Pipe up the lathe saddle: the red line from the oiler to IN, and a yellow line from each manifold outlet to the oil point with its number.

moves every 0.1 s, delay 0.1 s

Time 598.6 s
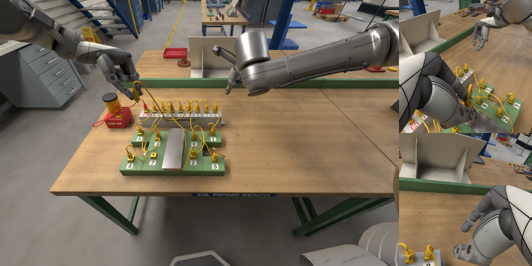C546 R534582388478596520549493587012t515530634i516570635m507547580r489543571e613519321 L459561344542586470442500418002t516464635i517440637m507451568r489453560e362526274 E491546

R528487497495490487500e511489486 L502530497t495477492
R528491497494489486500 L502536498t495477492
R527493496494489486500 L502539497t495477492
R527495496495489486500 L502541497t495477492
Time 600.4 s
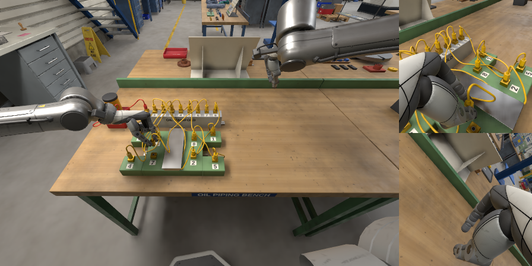C546 R569573383531595499503500600012t515530634i516570635m507547580r489543571e625511305 L461607342542586470442500419002t516464635i517440637m507451568r489453560e361546278 E491546

R499499499 Lt495477492
Lt495477492
R499499499 Lt495477492
Lt495477492
Lt495477492
Lt495477492
L499501498t495477492
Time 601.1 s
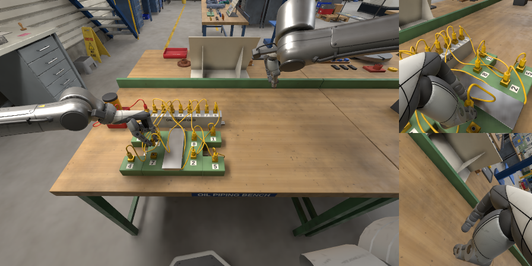C546 R569573383531595499503500600012t515530634i516570635m507547580r489543571e625510305 L461607342542586470442500419002t516464635i517440637m507451568r489453560e361546278 E491546

L497506494501500499500t495477492
L496510491501500497500t495477492
L495511490501500497500t495477492
L496510491502500498500t495477492
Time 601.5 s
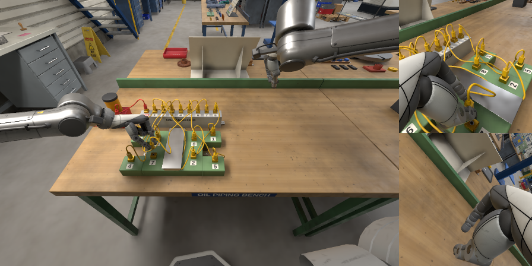C546 R569573383531595499503500600012t515530634i516570635m507547580r489543571e625510305 L460610340544585471442502418002t516464635i517440637m507451568r489453560e360547276 E491546

L498509495501500499500t495477492
L500507498t495477492
L501506499t495477492
L500505499t495477492
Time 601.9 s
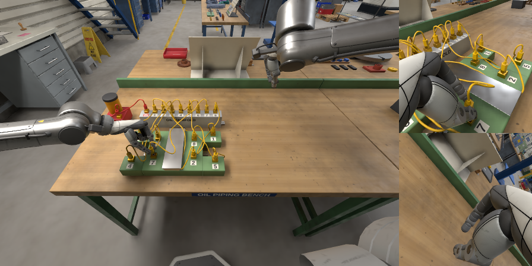C546 R569573383531595499503500600012t515530634i516570635m507547580r489543571e625510305 L459614338545585472442504419002t516464635i517440637m507451568r489453560e358550274 E491546

L500504499t495477492
L500503499t495477492
Lt495474490i504526489
Lt496470488i505529487
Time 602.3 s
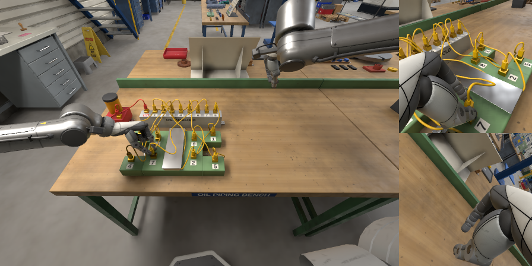C546 R569573383531595499503500600012t515530634i516570635m507547580r489543571e625510305 L459615338545585472442504419002t516464635i518440637m507451568r489453560e359551274 E491546

Lt497467486i505533484
Lt498464483i505536481
L501502498t499459480i507541477
L501505498t499459480
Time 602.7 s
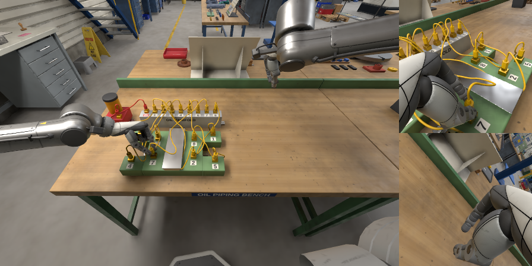C546 R569574383531595499503500600012t515530634i516570635m507547580r489543571e625511305 L459615338545585472442504418001t516463635i518440637m507451568r489453560e359551274 E491546

L501507499t499460480i507541476
L500509499t499460481
L500510498t498461481
L500512498t505460481i508541477
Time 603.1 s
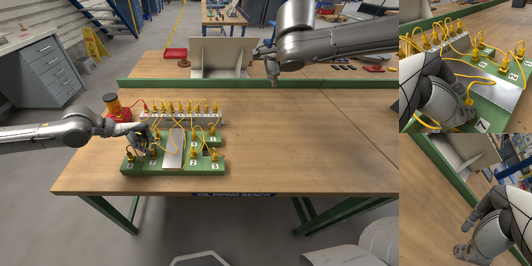C545 R569573384531595499503500600012t515530634i516570635m507547580r489543571e625511306 L459617339546585472442505419001t516463634i518440637m507451568r489453560e359552275 E491546

L500513499t505460481
Lt505460481
Lt505460481
Lt505460481
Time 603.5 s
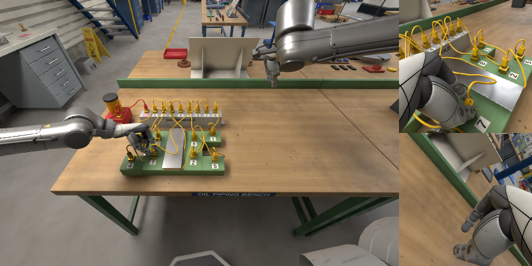C545 R569573384531595499503500600012t515530634i516570635m507547580r489543571e625511307 L459618339546585473442505419001t516463634i518440637m507451568r489453560e359553275 E491546

Lt505460481
L500508499t505460481
L500503499t505460481
L500500499t505460481
L500499499t505460481
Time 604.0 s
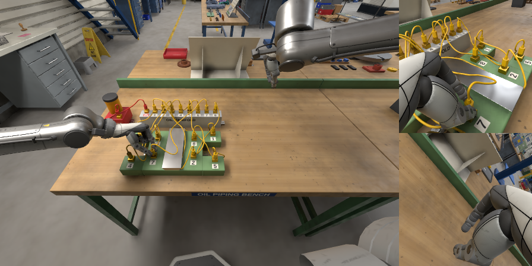C545 R569574384531595499503500600012t515530634i516570635m507547580r489543571e625511306 L459617339545585472442504419001t516463635i518440637m507451568r489453560e359553275 E491546

L500498499t503474491i505526489
L500499499t501495499i501505499
Lt500500499i500499500
hold
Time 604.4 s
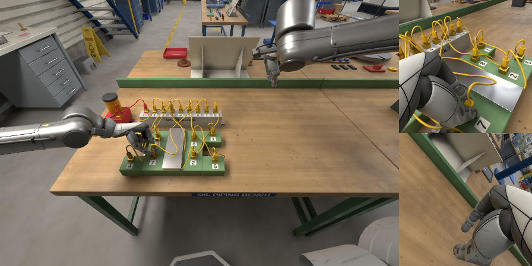C546 R569573383531595499503500600012t515530634i516570635m507547580r489543571e625510305 L459617338545585472442504419003t516465635i517439637m507451568r489453560e359552274 E491546

Lt500500499i500499500
hold
L499499498t500502500i500495499
L497495499t499505500i499489497m500501505r500502504
L495490501t499507500i498485496m500500505r500501505
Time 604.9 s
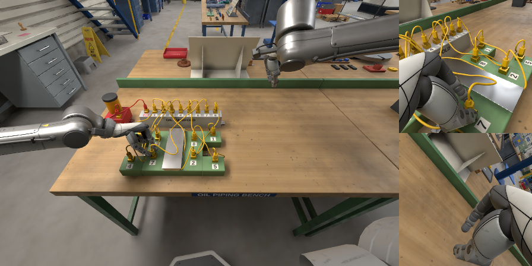C546 R569573383531595499503500600012t515530634i516570635m507547580r489543571e625510305 L459617338545585472442504419006t516467634i517438637m507451568r489453560e359552274 E491546

L492482504t499503499i498488498m500501504r500501506
L489476506500499501500t500499500i499498501m500503505r500501506
L485472507500497503500i500504502m500502505e498480494
L481470506500495505500t500498500m500501504r500502504
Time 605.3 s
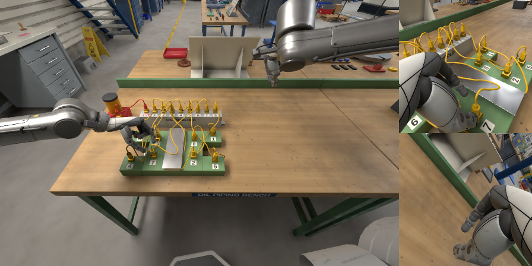C546 R569573383531595499503500600012t515530634i516570635m507547580r489543571e625510305 L456610340545585473443504418017t515472634i516424634m507453574r489455568e358548272 E491546

L476466507501493509500
L473465507501491512500i500502500m500499502
L471464508500489513500
L471466508500488513500m500499502
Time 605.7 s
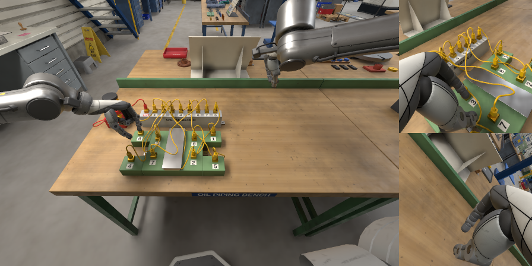C546 R569573383531595499503500600012t515530634i516570635m507547580r489543571e625510305 L445596344537590478451498413012t515470634i516428636m507454578r489457571e357537267 E491546

L471470508501488514500
L473476507502488514500
L475482506502488513500
L476488506502488513500
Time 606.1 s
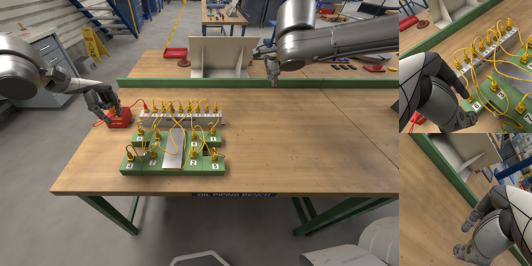C546 R569573383531595499503500600012t515530634i516570635m507547580r489543571e625510305 L432584348522596484470491405012t515469634i516429636m507453580r489457571e356529262 E491546

L475491506502487513500e503491502
L475492507502487513500
L475492507502487514500
L475493507502487514500
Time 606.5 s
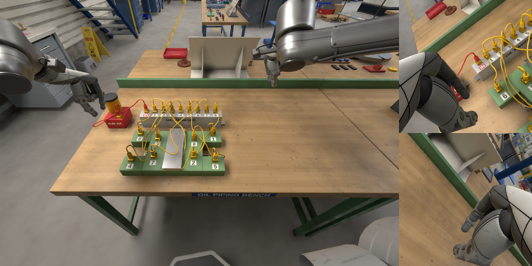C546 R569574383531595499503500600012t515530634i516570635m507547580r489543571e625511305 L420580351507599489490490401012t515469634i516429636m507453580r489457571e357525261 E491546

L475493507502487514500
L475493507502488514500
L476493507502488513500
L478493506502488512500
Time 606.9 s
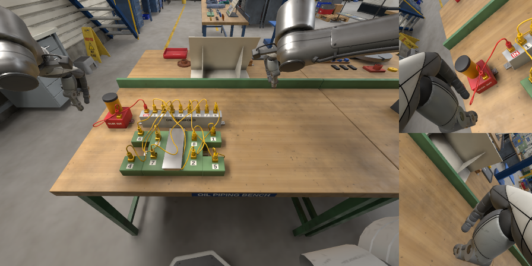C546 R569574383531595499503500600012t515530634i516570635m507547580r489543571e625511305 L408576355489599492511493401012t515469634i516429636m507453580r489457571e359524264 E491546

L480494506501489512500
L483496505501491510500
L488497504501494507500
L492499501501496505500
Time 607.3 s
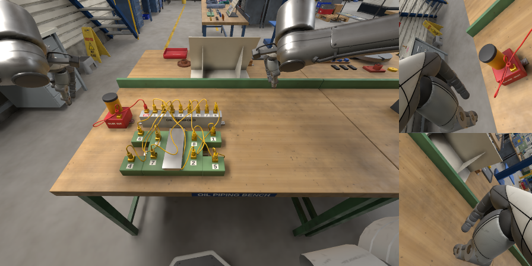C546 R569574383531595499503500600012t515530634i516570635m507547580r489543571e625511305 L399573358474596491528498404012t515469634i516429636m507453580r489457571e361523268 E491546

L497499500
hold
hold
hold
